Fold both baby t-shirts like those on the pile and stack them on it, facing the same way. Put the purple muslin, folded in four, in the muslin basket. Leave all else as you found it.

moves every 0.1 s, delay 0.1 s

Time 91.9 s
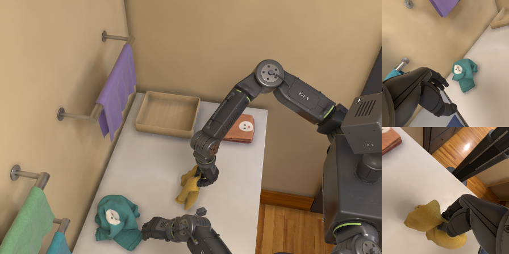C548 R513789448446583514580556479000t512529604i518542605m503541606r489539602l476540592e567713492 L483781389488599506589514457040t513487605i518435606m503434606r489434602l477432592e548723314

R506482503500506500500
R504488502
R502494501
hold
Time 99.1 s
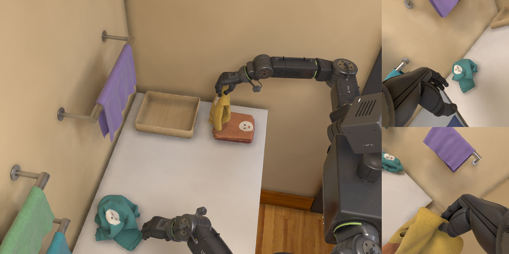C548 R533775536468595503406468507000t510529604i518541605m503542607r489540603l476540592e644749534 L483781390488599506589514457040t513487605i518435606m503434606r489434602l477432592e548723314

R503501506500506502500
R502500504500504502500
hold
hold
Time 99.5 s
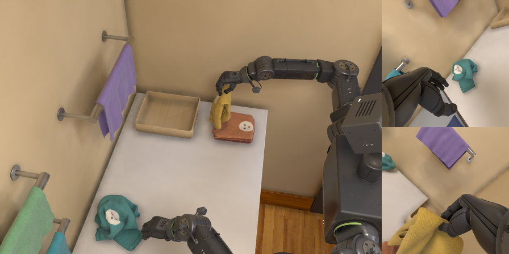C548 R534776538466594505407465512000t510529604i518541605m503542607r489540603l476540592e645749533 L483781390488599506589514457040t513487605i518435606m503434606r489434602l477432592e548723314

hold
hold
hold
hold
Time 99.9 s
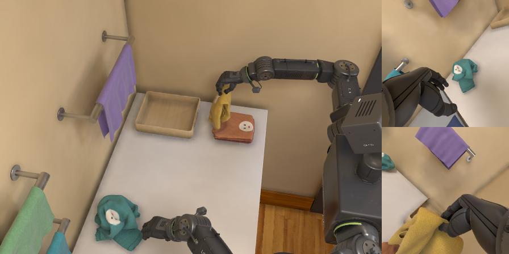C548 R534776538466594505407465512000t510529604i518541605m503542607r489540603l476540592e645750533 L483781389488599506589514457040t513487605i518435606m503434606r489434602l477432592e548723314

R501499498
hold
hold
hold
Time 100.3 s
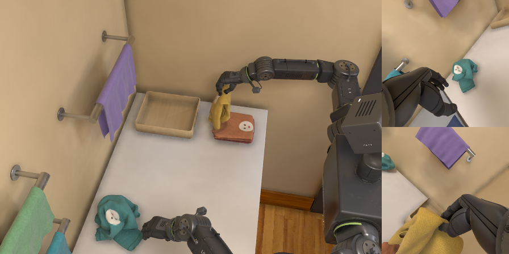C548 R534776538466594505407465512000t510529604i518541605m503542607r489540603l476540592e645750533 L483781389488599506589514457040t513487605i518435606m503434606r489434602l477432592e548723314

hold
hold
hold
hold
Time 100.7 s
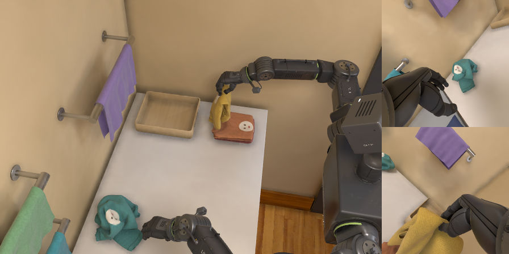C548 R534776538466594505407465512000t510529604i518541605m503542607r489540603l476540592e645750533 L483781390488599506589514457040t513487605i518435606m503434606r489434602l477432592e548723314

hold
R497500500500500502500
R493501500501500505500
R491503501501501507500
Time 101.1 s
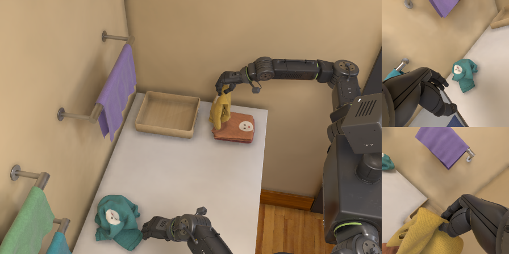C548 R533776538464593505408463512000t510529604i518541605m503542607r489540603l476540592e645749534 L483781389488599506589514457040t513487605i518435606m503434606r489434602l477432592e548723314

R491503501501501508500
R492505501501500509500
R494506500502500510500
R497507500502500511500
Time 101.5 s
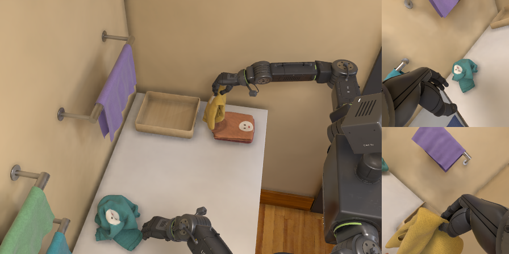C548 R529778539454589506412454512000t510530604i518541605m503542607r489540603l476540592e645749534 L483781390488599506589514457040t513487605i518435606m503434606r489434602l477432592e548723314

R500508499502500511500e504501499
R504509499501500510500e507502498
R508511498501500509500e509505497
R513513497501500508500e514511495
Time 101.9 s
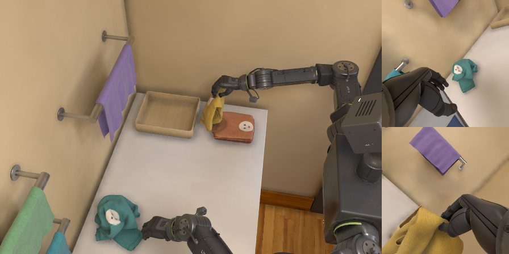C548 R529781539444582508419443511000t510530604i518541605m503543607r489540603l476540592e647751533 L483781389488599506589514457040t513487605i518435606m503434606r489434602l477432592e548723314

R516514496501500508500e516517493
R518514496501499507500e520524490
R519513495501499506500e519524489
R520513495501500505500e519522488
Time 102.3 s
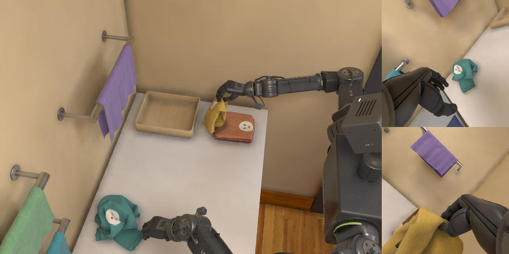C548 R535786538437577509424436510000t510530604i518541605m503543607r489540603l476540592e654758530 L483781390488599506589514457040t513487605i518435606m503434606r489434602l477432592e548723314

R521513495e520520487
R522513495500500503500
R523513496500500503500
R523514495
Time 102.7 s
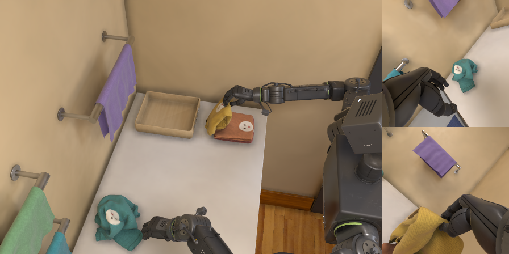C548 R542791536434574509427433510000t510530604i518541605m503543607r489540603l476540592e662765525 L483781389488599506589514457040t513487605i518435606m503434606r489434602l477432592e548723314

R523514495500500502500
R522515495
R521515496
R521515496500499501500
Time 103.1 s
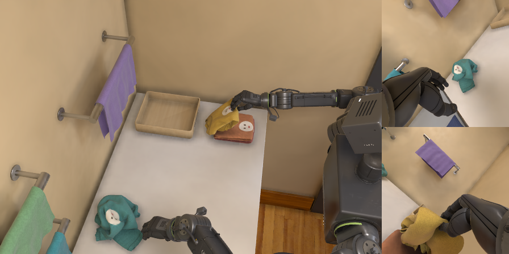C548 R550796535432573509428432510000t510530604i518541605m503543607r489540603l476540592e669769519 L483781389488599506589514457040t513487605i518435606m503434606r489434602l477432592e548723314

R520516496
R518515496500500501500
R516515496
R514514497
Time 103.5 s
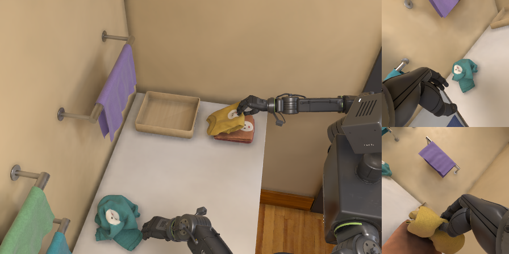C548 R556802534431572509429431510000t510530604i518541605m503543607r489540603l476540592e674772514 L483781389488599506589514457040t513487605i518435606m503434606r489434602l477432592e548723314

R513514498
R511513498
R510512498
R509511498
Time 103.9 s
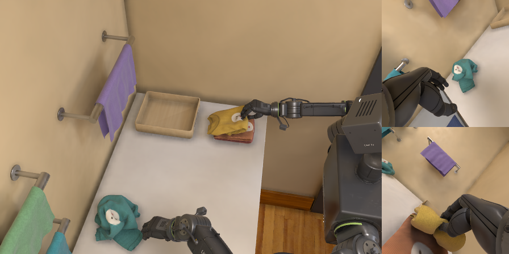C548 R560807534431572509429431510000t510530604i518541605m503543607r489540603l476540592e676774511 L483781389488599506589514457040t513487605i518435606m503434606r489434602l477432592e548723314

R507509498
R505506499
hold
hold
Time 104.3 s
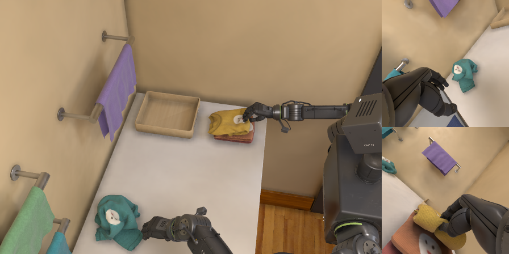C548 R561810533431572509428431510000t510530604i518541605m503543607r489540603l476540592e677775510 L483781389488599506589514457040t513487605i518435606m503434606r489434602l477432592e548723314

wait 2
R503500499
R505501498501500499500
R507503498
R508504498
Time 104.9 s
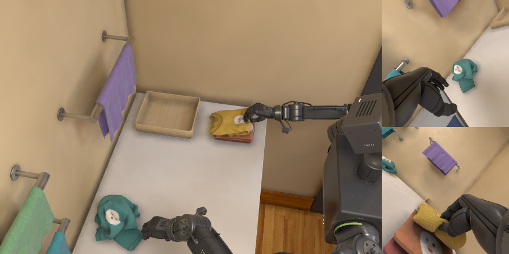C548 R563810533432573509428431510000t510530604i518541605m503543607r489540603l476540592e678774509 L483781389488599506589514457040t513487605i518435606m503434606r489434602l477432592e548723314

R508505498500500499500
R508505498
R508504498500500498500
R507503498
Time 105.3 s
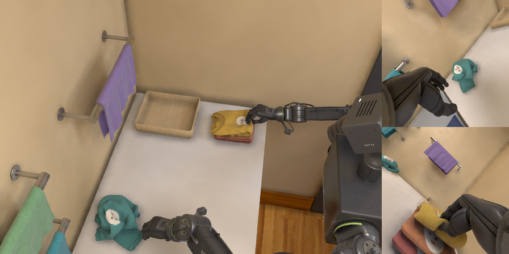C548 R565812533433574509427432510000t510530604i518541605m503543607r489540603l476540592e679774508 L483781389488599506589514457040t513487605i518435606m503434606r489434602l477432592e548723314

hold
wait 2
Rt507532483i497481490
R502499500t505521491i499492496m501497496r499506501l498507501
R502499500500499500500t503497500i500516502m500511499r499518502l497521502
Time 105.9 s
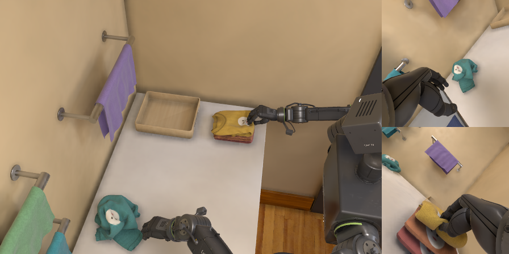C548 R566813532434574509426433510000t510530604i518541605m503543607r489541603l476541592e680773508 L483781389488599506589514457040t513487605i518435606m503434606r489434602l477432592e548723314

R502498500t503479501i500526501m501522499r500527500l499528500
R502498499t502474501i499525500m501525499r501523499l502521499
R502497499499500500500t501480500i499517498m501517499l502512498
R502497499t500493499m500508499r501506499l502507498
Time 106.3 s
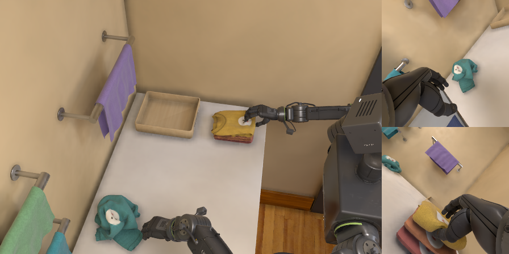C548 R567812533434574509426433509047t513509605i518568606m504568605r489568603l476569593e680772508 L483781389488599506589514457040t513487605i518435606m503434606r489434602l477432592e548723314

R503496499i500503500l501504499
R503496499
R503495499
R504495499
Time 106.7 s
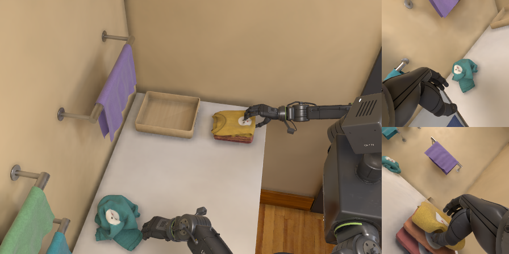C548 R567811532434574508426433510051t513507604i517571606m503571605r490571602l476573592e681771508 L483781389488599506589514457040t513487605i518435606m503434606r489434602l477432592e548723314

R505494498
R506494498500500499500
R508494497500500497500
R511494497500500496500
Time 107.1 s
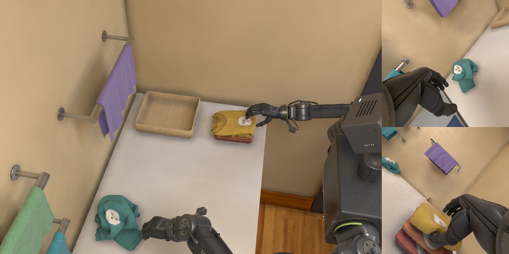C548 R569810532435575508425434510051t513507604i517571606m503571605r490571602l476573592e683768508 L483781389488599506589514457040t513487605i518435606m503434606r489434602l477432592e548723314

R512494496500500495500
R511493497499500495500
R509492497499500495500
R505489498499499493500
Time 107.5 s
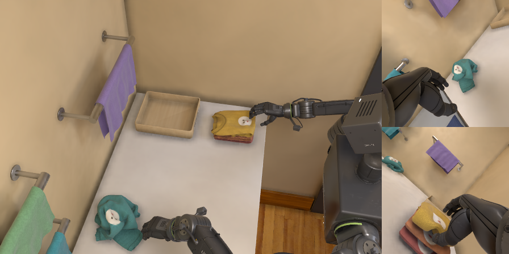C548 R573807531440579508421439510051t513507604i517571606m503571605r490571602l476573592e685761509 L483781389488599506589514457040t513487605i518435606m503434606r489434602l477432592e548723314

R501485497499499491500
R497480496499499489500
R494476494499499488500
R493473491499498488500
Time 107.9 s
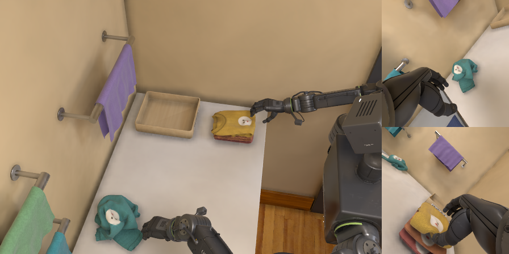C548 R573801530450586506414450510051t513507604i517571606m503571605r490571602l476573592e682746514 L483781390488599506589514457040t513487605i518435606m503434606r489434602l477432592e548723314

R492472489498498488500
R491474488498498489500
R490477488499498489500
R489481487499498491500
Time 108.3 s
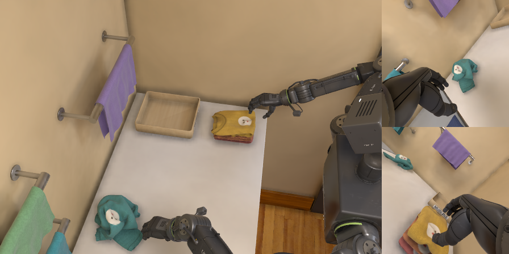C548 R570793527463593504408463509051t513507604i517571606m503571605r490571602l476573592e674726519 L483781389488599506589514457040t513487605i518435606m503434606r489434602l477432592e548723314

R487484486500496493500
R484486485500496495500
R482486484500495496500
R479487482500495496500
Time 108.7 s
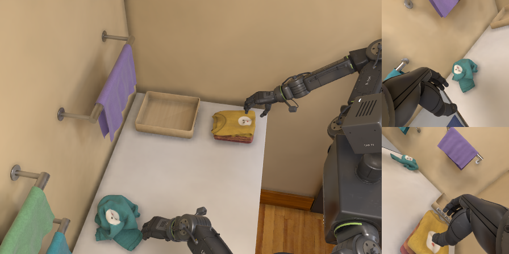C548 R565788522471596502405471505051t513507604i517571606m503571605r490571602l476573592e664714521 L483781389488599506589514457040t513487605i518435606m503434606r489434602l477432592e548723314

R476487480500495496500
R472489478500495496500
R470489477500495496500
R467490476500495496500
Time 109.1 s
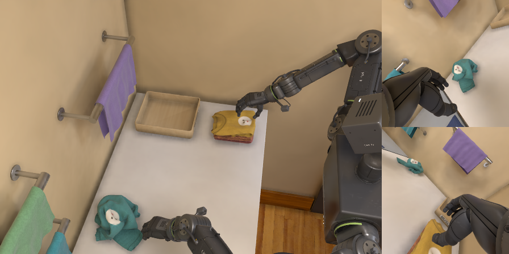C548 R556784514476597500403476499051t513507604i517571606m503571605r490571602l476573592e652708523 L483781389488599506589514457040t513487605i518435606m503434606r489434602l477432592e548723314

R465491475500495496500
R463493474500495496500
R464495474499496496500
R474496481499497498500e469501504
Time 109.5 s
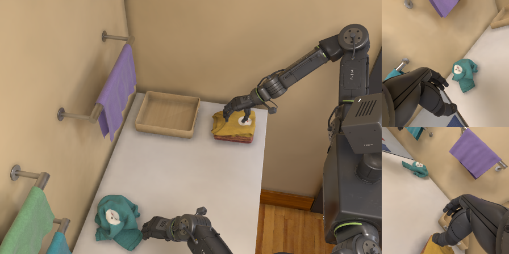C548 R543782505483598499402483493051t513507604i517571606m503571605r490571602l476573592e635703524 L483781389488599506589514457040t513487605i518435606m503434606r489434602l477432592e548723314

Re485503503
hold
hold
hold
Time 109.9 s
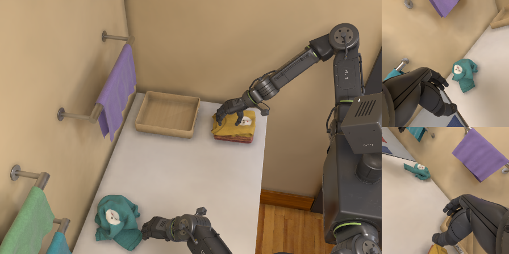C548 R540781503483599498402483492051t513507604i517571606m503571605r490571602l476573592e632704524 L483781389488599506589514457040t513487605i518435606m503434606r489434602l477432592e548723314

hold
hold
R501500500
R501500500
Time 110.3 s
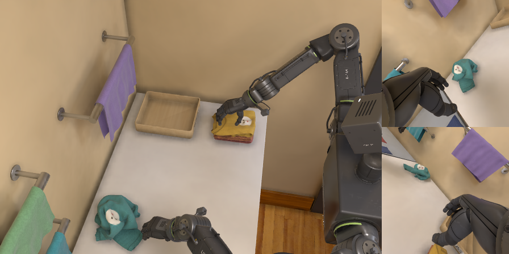C548 R540781503483598498402483492051t513507604i517571606m503571605r490571602l476573592e632704525 L483781389488599506589514457040t513487605i518435606m503434606r489434602l477432592e548723314

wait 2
L494506503
L487513506499500499500
L481519509
L478521511499501498500
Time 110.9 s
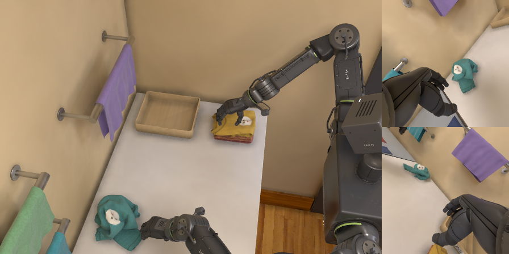C548 R540781503483598498402483492051t513507604i517571606m503571605r490571602l476573592e632704525 L480784391489599505589513457040t513487605i518435606m503434606r489434602l477432592e545724318

L476523512
L475524512499501498500
L475525512e484514531
L475527513499501499500
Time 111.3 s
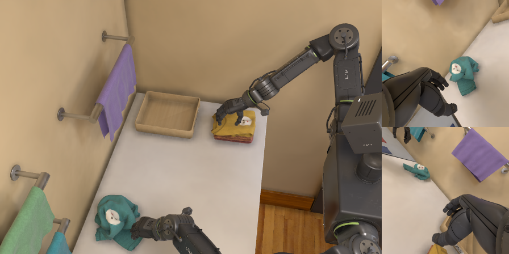C548 R540781503483598498402483492051t513507604i517571606m503571605r490571602l476573592e632704525 L471792395492600504589509455040t513487605i518435606m503434606r489434602l477432592e540729327

L475528512499501499500
L476529512498501498500
L477529511499501498500
L479530511499501499500
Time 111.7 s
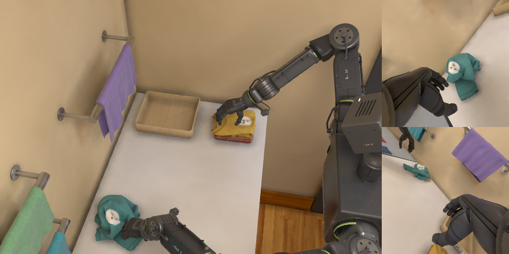C548 R540781503483598498402483492051t513507604i517571606m503571605r490571602l476573592e632704525 L462802400495600503589506454040t513487605i518435606m503434606r489434602l477432592e535737338

L480530510
L481530509500501500500
L483529508
L486528507
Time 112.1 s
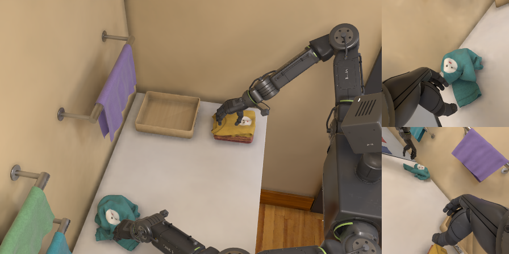C548 R540781503483598498402483492051t513507604i517571606m503571605r490571602l476573592e632704525 L455813403496600502588504453040t513487605i518435606m503434606r489434602l477432592e533748349

L491525504
L495522502500501501500
L497519500
L499517500
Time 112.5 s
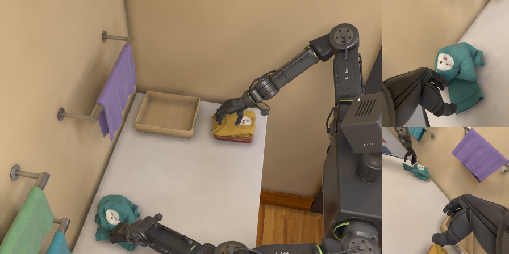C548 R540781503483598498402483492051t513507604i517571606m503571605r490571602l476573592e632704525 L451822405496600502588504452040t513487605i518435606m503434606r489434602l477432592e534756356

L500514499
L501512499
L501510499
L501508500
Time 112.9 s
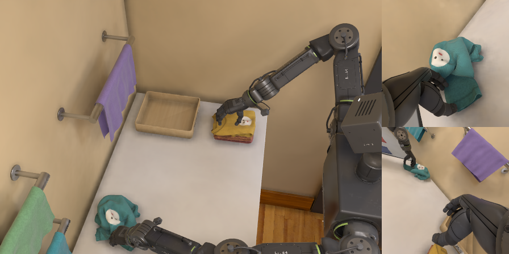C548 R540781503483598498402483492051t513507604i517571606m503571605r490571602l476573592e632704525 L451827405496600502587504452040t513487605i518435606m503434606r489434602l477432592e535761359

hold
hold
hold
hold
